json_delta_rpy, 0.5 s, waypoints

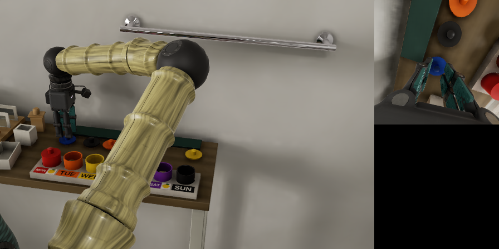R 757 65 47, 0 1 -100, -100 -8 0, 30. Camera -300 -463 714, 87 11 -49, 16 -99 5

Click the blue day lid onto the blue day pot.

{"arm": {"position": {"x": 0.1, "y": -0.3, "z": -19.1}}}
